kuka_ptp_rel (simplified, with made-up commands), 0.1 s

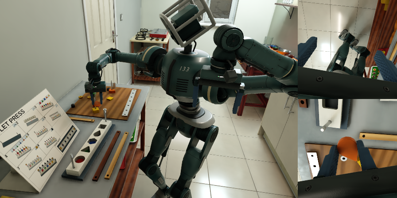R joints 68 78 -66 120 -92 93 -15, 369 -345 158, 0 1 -100, 83 -56 -1, 36. L joints 157 66 -120 104 -57 115 -111, 336 351 424, 0 0 -100, 50 -86 0, 110. Torso joints 394. Base. Camera 874 622 740, -61 -64 -47, -74 68 3

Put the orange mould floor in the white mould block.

R: PTP_REL {A1 0.24, A2 -3.76, A3 -0.16, A4 -1.33, A5 -1.10, A6 0.70, A7 6.47}
R: GRIP(0.3)
